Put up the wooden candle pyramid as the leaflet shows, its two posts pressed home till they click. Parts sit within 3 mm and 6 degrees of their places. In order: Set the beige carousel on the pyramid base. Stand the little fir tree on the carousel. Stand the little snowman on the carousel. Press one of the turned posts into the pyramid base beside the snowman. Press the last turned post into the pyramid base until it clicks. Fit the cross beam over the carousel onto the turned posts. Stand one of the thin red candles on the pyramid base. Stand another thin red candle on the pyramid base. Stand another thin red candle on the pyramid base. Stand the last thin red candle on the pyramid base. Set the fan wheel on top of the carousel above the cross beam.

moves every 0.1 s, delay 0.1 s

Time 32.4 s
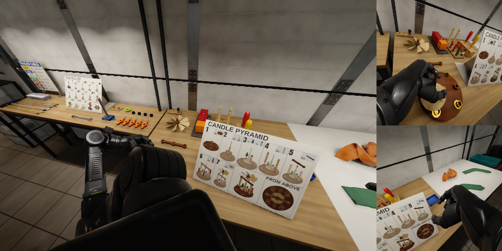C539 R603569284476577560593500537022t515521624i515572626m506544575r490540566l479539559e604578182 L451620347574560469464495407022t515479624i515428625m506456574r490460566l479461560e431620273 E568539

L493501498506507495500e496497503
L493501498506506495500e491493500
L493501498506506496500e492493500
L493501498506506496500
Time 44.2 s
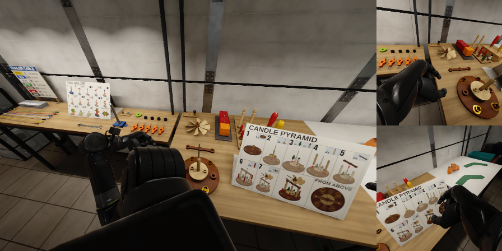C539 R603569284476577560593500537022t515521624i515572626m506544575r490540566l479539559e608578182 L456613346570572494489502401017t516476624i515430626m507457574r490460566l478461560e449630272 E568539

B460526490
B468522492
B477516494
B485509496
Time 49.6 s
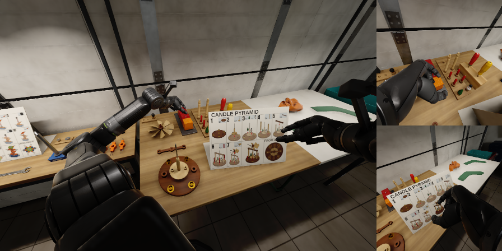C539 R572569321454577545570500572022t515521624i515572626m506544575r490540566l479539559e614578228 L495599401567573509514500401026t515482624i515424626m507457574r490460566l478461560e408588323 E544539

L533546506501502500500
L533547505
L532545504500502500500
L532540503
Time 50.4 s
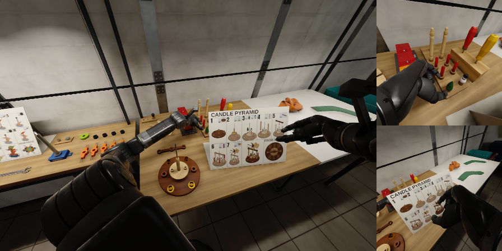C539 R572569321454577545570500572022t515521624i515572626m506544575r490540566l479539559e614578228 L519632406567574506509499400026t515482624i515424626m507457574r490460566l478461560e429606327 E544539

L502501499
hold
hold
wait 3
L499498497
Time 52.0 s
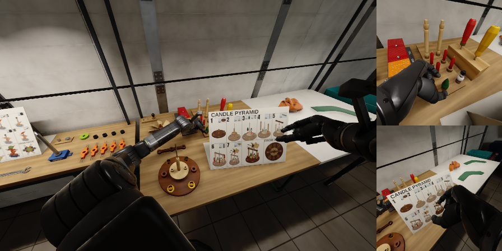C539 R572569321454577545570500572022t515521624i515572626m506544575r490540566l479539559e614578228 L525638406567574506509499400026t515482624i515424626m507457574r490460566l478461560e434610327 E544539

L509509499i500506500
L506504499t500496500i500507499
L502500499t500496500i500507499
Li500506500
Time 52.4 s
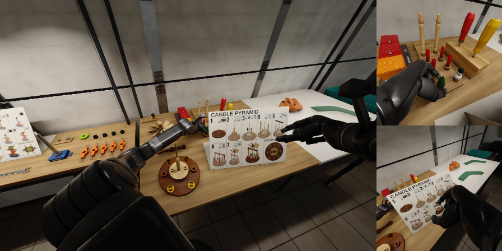C539 R572569321454577545570500572022t515521624i515572626m506544575r490540566l479539559e614578228 L528641407568573506509500400016t516476624i515433625m507457574r490460566l478461560e439612326 E544539

Lt499496500
Lt499496500i500504500
Lt500496500i500501500
Li501505498
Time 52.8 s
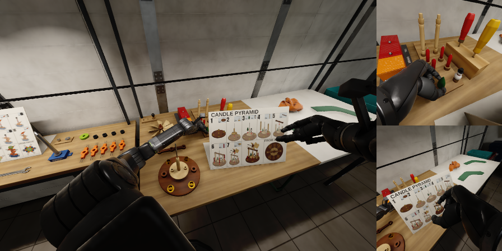C539 R572569321454577545570500572022t515521624i515572626m506544575r490540566l479539559e614578228 L528641407568573506509500400011t515472625i515436626m507457574r490460566l478461560e439612326 E544539

L500498499t501490497i502512496m500500498r500499498l501499498
L500492499t502484495i503518494m500500497r500500497
L500484499t501483495m500500497r500500497l501499497
L500477499m500500497r500500497
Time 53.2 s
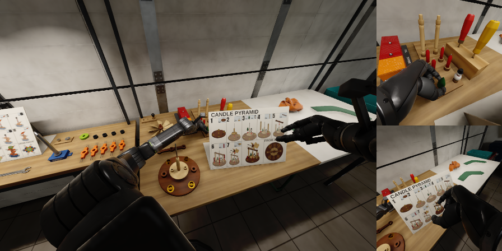C539 R572569321454577545570500572022t515521624i515572626m506544575r490540566l479539559e614578228 L528640407568574506509500400009t515471624i516438625m507457572r490460564l479460558e439612326 E544539

L500474498m500500497r500500497l500500498
L500476498t502483495m500500497r500500497l500500498
L500481498m500500497r500500497l500500498
L500489499
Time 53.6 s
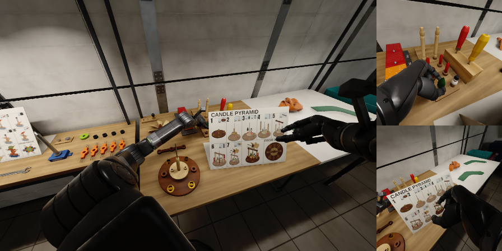C539 R572569321454577545570500572022t515521624i515572626m506544575r490540566l479539559e614578228 L528631407568574506509500400009t515471624i516438625m507457568r490460560l479460555e438610328 E544539

Lm500500497r500499497l500499498
L500498499
hold
Lm500499498r500499499l500499498
hold
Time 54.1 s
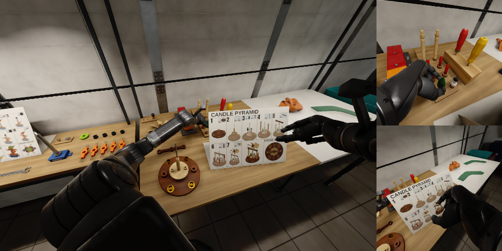C539 R572569321454577545570500572022t515521624i515572626m506544575r490540566l479539559e614578228 L528629407568574506509500400009t515471624i516438625m507456564r490458557l478459552e438609329 E544539

hold
L495493495500501500500r499499499
L489487491500503500500
L482477485501505500500e471482500
L476471481501507500500
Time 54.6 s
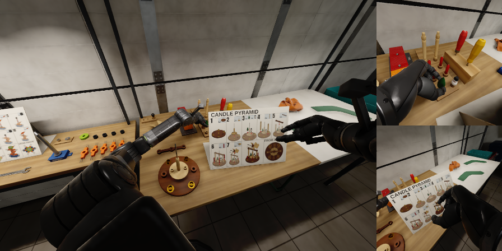C539 R572569321454577545570500572022t515521624i515572626m506544575r490540566l479539559e614578228 L525626404568573504506500400009t515471624i516438625m507455563r490458556l478458551e434607329 E544539

L470464478500508499500
L467462475500509500500
L467460474500510500500
L468460473500511500500e461465486
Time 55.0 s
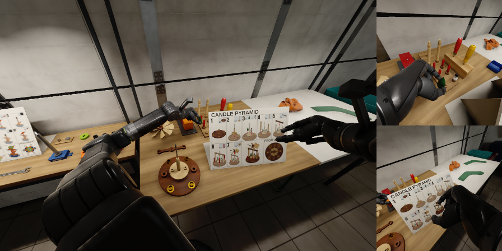C539 R572569321454577545570500572022t515521624i515572626m506544575r490540566l479539559e614578228 L512612395568573497495501400009t515471624i516438625m507455563r489457556l478458551e417595327 E544539

L469462470500511500500e474495477
L467467467501511500500e484516472
L466476462500512500500
L467486458500513500500
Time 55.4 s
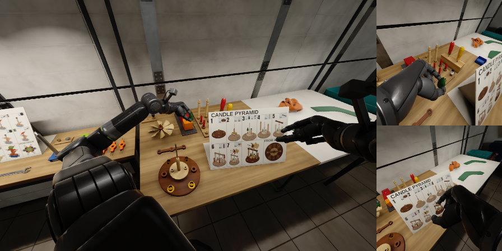C539 R572569321454577545570500572022t515521624i515572626m506544575r490540566l479539559e614578228 L499598383567573488481502402009t515471624i516438625m507455563r489457556l478458551e405590319 E544539

L471498454500513500500t503483495
L474509452500513500500
L479520452500512500500
L484527454500511500500
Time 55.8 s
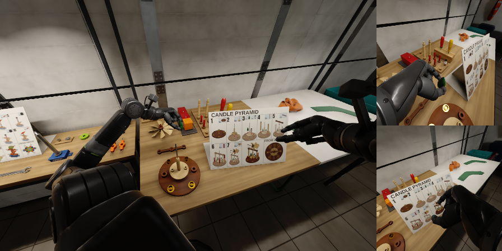C539 R572569321454577545570500572022t515521624i515572626m506544575r490540566l479539559e614578228 L487598363564573477464502407009t516471624i516438625m507455563r489457556l478458551e402601303 E544539

L487532455500511500500
L488534456500510500500
L488535457500510500500
L489533459500509501500
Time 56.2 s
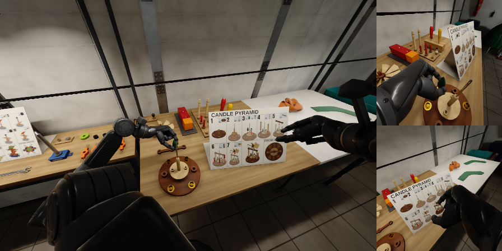C539 R572569321454577545570500572022t515521624i515572626m506544575r490540566l479539559e614578229 L482612345560573468451503413009t516471624i516438625m507455563r489457556l478458551e402610283 E544539

L493532469500508501500
L496530480500507500500
L498525490500506500500
L500519496
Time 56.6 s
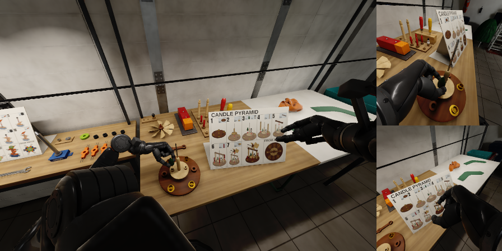C539 R572569321454577545570500572022t515521624i515572626m506544575r490540566l479539559e614578229 L478625334556574462442503419009t516471624i516438625m507455563r489457556l478458551e403613267 E544539

L501510500500502501500
hold
hold
hold
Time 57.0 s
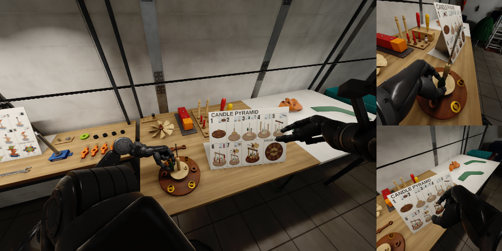C539 R572569321454577545570500572022t515521624i515572626m506544575r490540566l479539559e614578229 L478629333555574461439503421009t516471624i516438625m507455563r489457556l478458551e404614266 E544539

hold
hold
L502500501
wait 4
L502501501499500502500
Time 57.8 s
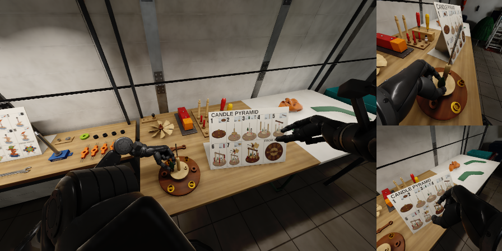C539 R572569321454577545570500572022t515521624i515572626m506544575r490540566l479539559e614578229 L478629333555574461439503421009t516471624i516438625m507455563r489457556l478458551e404614266 E544539

L502502501498500502500
L501503501
L501503500
L501504499
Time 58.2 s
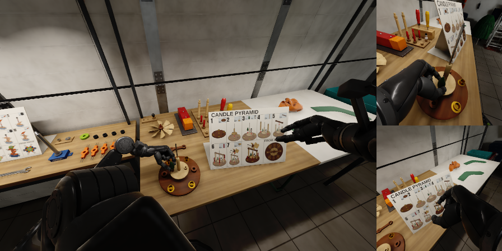C539 R572569321454577545570500572022t515521624i515572626m506544575r490540566l479539559e614578229 L478630334553574460439500420009t516471624i516438625m507455563r489457556l478458551e403614267 E544539

L502504499
L501504499
L501504500
L501505500
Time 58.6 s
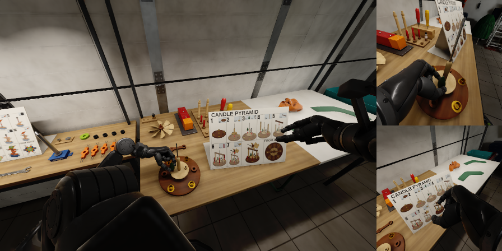C539 R572569321454577545570500572022t515521624i515572626m506544575r490540566l479539559e614578229 L479632334553574460439500421009t517471624i516438625m507455563r489457556l478458551e404614267 E544539

L502504500
L501504500t500483494
L501503500
hold
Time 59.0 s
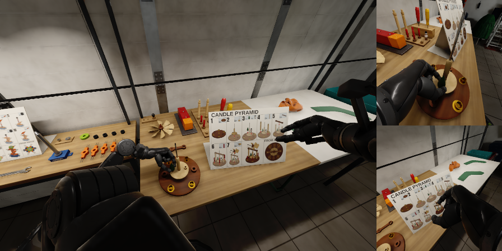C539 R572569321454577545570500572022t515521624i515572626m506544575r490540566l479539559e614578229 L478634334553574460439501421009t517471624i516438625m507455563r489457556l478458551e405615266 E544539

hold
L502499500t499487497i501512497
L502498499t500496499i501504499
L502498499t500501500i500499500
hold
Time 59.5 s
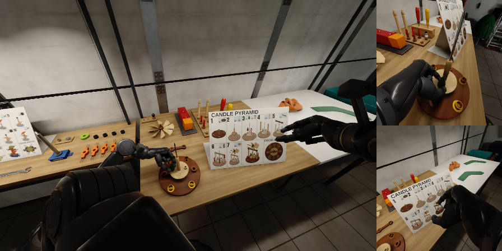C539 R572569321454577545570500572022t515521624i515572626m506544575r490540566l479539559e614578229 L479634334553574460439500420010t517472624i516438625m507456563r489457556l478458551e404615267 E544539

Lt500502500i500498500
L501498500t500502500i500498500
Lt500506500i500493500m500500502r500501501l500501501
L499497501t499506500i499492500m500501506r501503503
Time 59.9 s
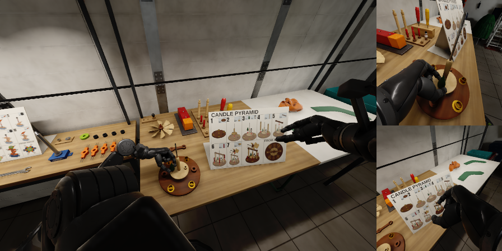C539 R572569321454577545570500572022t515521624i515572626m506544575r490540566l479539559e614578229 L479633334553574460439500420014t517474624i516435625m507455563r489457556l478458551e404615266 E544539

L496492504m500502507r500502506l501502505
L492486507t498501500m499501507r500501505l501501503
L490479513t499502500i500497500m499500505l501501506
L492475518500499501500i500497500r500500502
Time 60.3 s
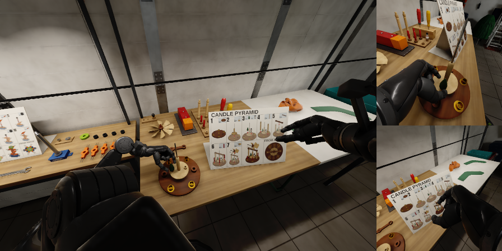C539 R572569321454577545570500572022t515521624i515572626m506544575r490540566l479539559e614578229 L477631335553574460439500420022t516480624i515428625m507457570r490460561l478460555e403614268 E544539

L507477527502498503500r500500502l500501504
L523482534502497505500m500499501r500500502l500500502
L534485539503496505500r500500502
L538486540503495505500m500500501r500500502
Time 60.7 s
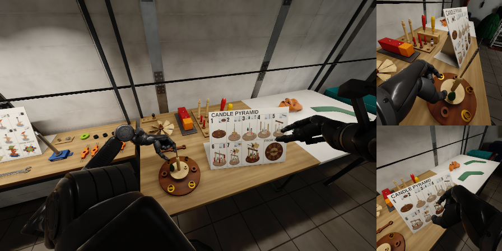C539 R572569321454577545570500572022t515521624i515572626m506544575r490540566l479539559e615578229 L479622346552577462441499419025t515481624i515425626m506457573r490460564l478461559e402610282 E544539

L540487540503495506500
L540488540504495506500
L540490541504495505500
L540493541504495505500
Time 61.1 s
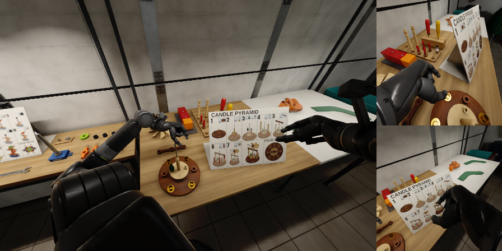C539 R572569321454577545570500572022t515521624i515572626m506544575r490540566l479539559e614578228 L494617363547582468446498416025t515481624i515424625m506457574r490460566l478461560e405603306 E544539

L539496540504495505500
L537498539504495505500
L536501539504494505500
L538504539504494505500
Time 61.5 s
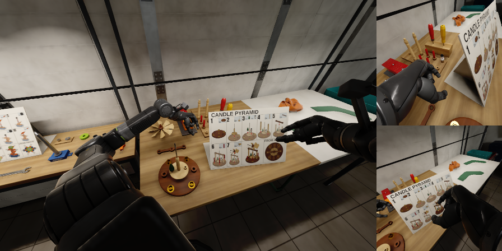C539 R572569321454577545570500572022t515521624i515572626m506544575r490540566l479539559e614578228 L509616380542587475452498412025t515481624i515424626m506457574r490460566l478461560e415594326 E544539

L540507539503495505500
L541509539503496505500
L541510539504496506500
L541511538504495506500
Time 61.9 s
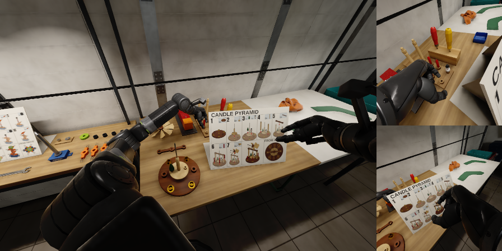C539 R572569321454577545570500572022t515521624i515572626m506544575r490540566l479539559e614578228 L524619398537591481459498409025t515481624i515424625m506457574r490460566l478461560e437597337 E544539

L537515530504496506500
L531522520504496505500
L521523509504497504500
L512519500503498502500
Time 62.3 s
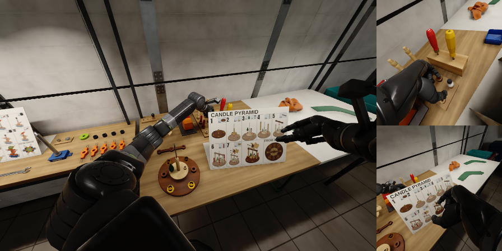C539 R572569321454577545570500572022t515521624i515572626m506544575r490540566l479539559e614578228 L538626412530594487464498407025t515481624i515424626m506457574r490460566l478461560e458597342 E544539

L506511497502499501500
hold
hold
hold
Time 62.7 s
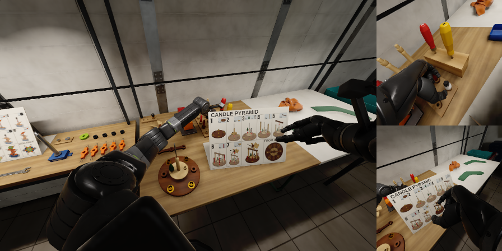C539 R571569321454577545570500572022t515521624i515572626m506544575r490540566l479539559e614578228 L541631413529595490466500406025t515481624i515424625m506457574r490460566l478461560e462598341 E544539

hold
hold
L500498497
hold
hold
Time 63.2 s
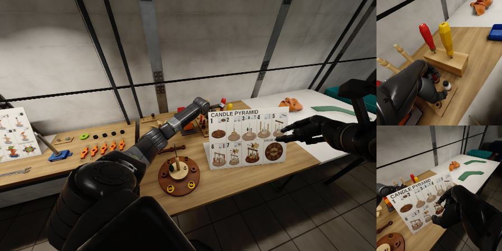C539 R571569321454577545570500572022t515521624i515572626m506544575r490540566l479539559e614578228 L541631412529595490466500406025t515481624i515424626m506457574r490460566l478461560e461599341 E544539

hold
L501505498
L503511497
L504516496
L505516496t500498500i500503500
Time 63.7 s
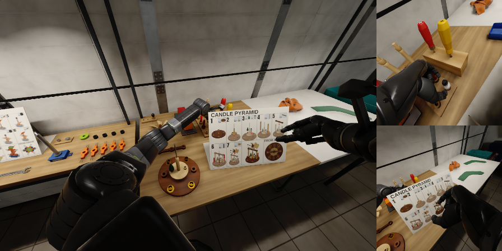C539 R571569321454577545570500572022t515521624i515572626m506544575r490540566l479539559e614578228 L541634412529595490466500406025t515481624i515424625m506457574r490460566l478461560e462600341 E544539

L505514496t500496500i500505500
L504511497i500505500
Lt500496500i500505500
L500501498i500505500
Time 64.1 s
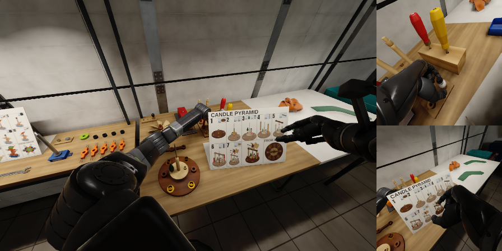C539 R571569321454577545570500572022t515521624i515572626m506544575r490540566l479539559e614578228 L543640411529595490466500406020t516478624i515428626m506457574r490460566l478461560e463602339 E544539

Lt500497501i500506500
Lt500497501i500506500
Lt499496500i500506500
Lt499494500i500506500
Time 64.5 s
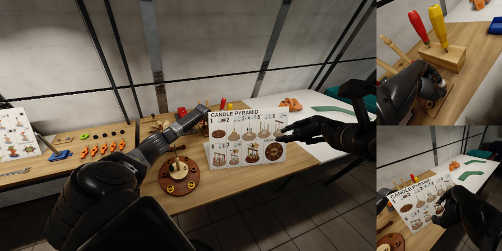C539 R571569321454577545570500572022t515521624i515572626m506544575r490540566l479539559e614578228 L543641411529595490466500406014t516475625i515434626m506457574r490460566l478461560e463602339 E544539

Lt500494499i500501499
L500498498t500498500i500504499
L500492498t501493498i502511497m500500499r500500499l501500499
L500484499t501487496i502517495m500500497r500500497l501500497
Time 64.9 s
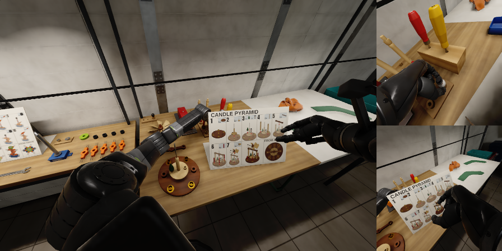C539 R571569321454577545570500572022t515521624i515572626m506544575r490540566l479539559e614578228 L543641411529595490466500406010t515471625i515436626m506457574r490460566l478461560e463602339 E544539

L500476499t502483494i503520493
L500474499i503518494m500500497r500500497l501500497
L500476499t502482495i503518494m500500497r500500497l501500498
L500481499m500500497l500500498
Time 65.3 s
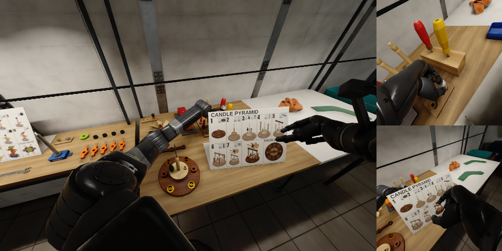C539 R571569321454577545570500572022t515521624i515572626m506544575r490540566l479539559e614578228 L543633411529595490466500406009t515471624i515438626m506456571r490460563l479461557e463600340 E544539

L500489499m500500497r500500497l500500498
hold
L500498498m500500497r500499497l500499498
hold
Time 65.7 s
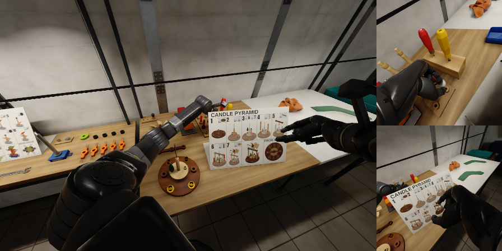C539 R571569321454577545570500572022t515521624i515572626m506544575r490540566l479539559e614578228 L543628411529595490466500406009t515471624i515438626m506456568r490460559l479461554e463598341 E544539

Lm500500497l500499498
hold
Lm500499498r500499499l500499498
L497496497500501500500
L491492495500504500500
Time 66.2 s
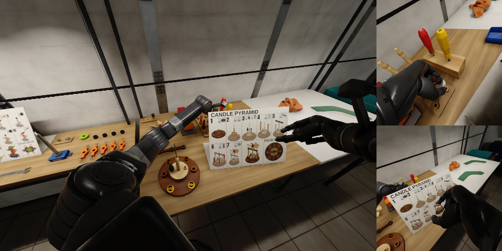C539 R571569321454577545570500572022t515521624i515572626m506544575r490540566l479539559e614578228 L543628411529595490466500406009t515471624i515438626m506456564r490459557l478459552e463598341 E544539

L481487492500509500500m500499499r499499499
L470482489500513500500
L462478485500516500500
L457474483500518500500
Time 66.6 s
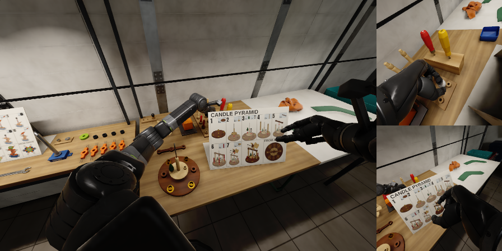C539 R571569321454577545570500572022t515521624i515572626m506544575r490540566l479539559e614578228 L536624408527595487456500410010t515471624i515438626m506455563r490458556l478459551e455597341 E544539

L455473482500520500500
L456473482500521499500
L457474480500521499500
L459477478500521500500
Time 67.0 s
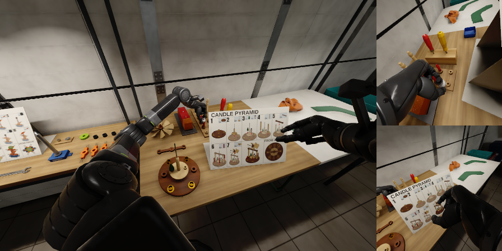C539 R572569321454577545570500572022t515521624i515572626m506544575r490540566l479539559e614578228 L518614401523595481434501425010t515471624i515438626m506454563r490458556l478459551e438592340 E544539

L464481475500520500500
L469485473500520500500
L473489469500521500500
L477494465499521500500e476489490
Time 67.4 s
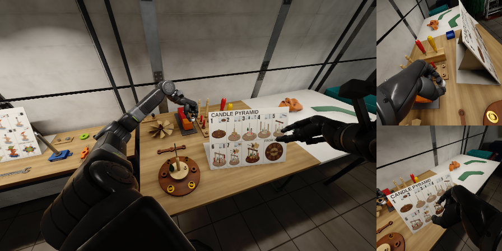C539 R572569321454577545570500572022t515521624i515572626m506544575r490540566l479539559e614578228 L503606391517596476415502447010t515471624i515438626m506454563r490458556l478459551e425587337 E544539

L482499461499521500500
L487503458500520500500
L492507454500520500500
L496512452500520500500
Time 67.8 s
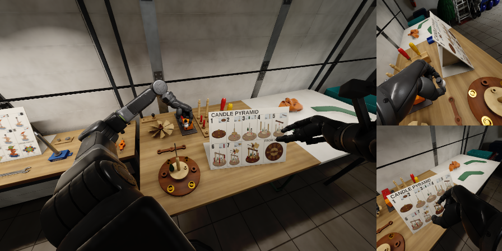C539 R572569321454577545570500572022t515521624i515572626m506544575r490540566l479539559e614578228 L495606376509596473403502474010t515471624i515438626m506454563r490458556l478459551e416583332 E544539

L500515449499521500500
L502518447499521500500
L503518447500520500500
L504518448500520500500
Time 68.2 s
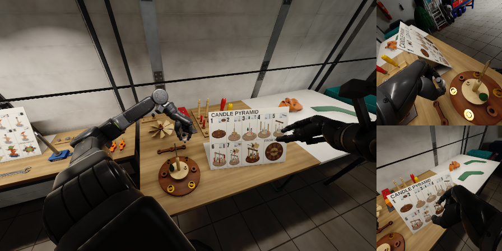C539 R572569321454577545570500572022t515521624i515572626m506544575r490540566l479539559e614578228 L494612356501596471400502503010t515471624i515438626m506454563r490458556l478459551e411587327 E544539

L503520454500519500500
L502523466500517500500
L502523480500513500500
L502519491499509500500
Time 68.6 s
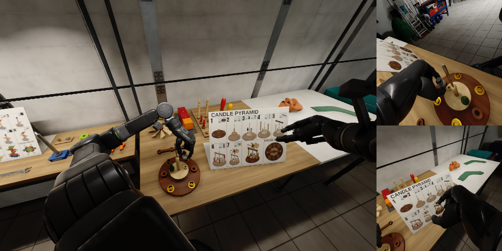C539 R572569321454577545570500572022t515521624i515572626m506544575r490540566l479539559e614578229 L495621338494596473404502530010t515471624i515438626m506454563r490458556l478459551e411592324 E544539

L501512498500505500500
L500505499500503500500
L500501499500501500500
hold
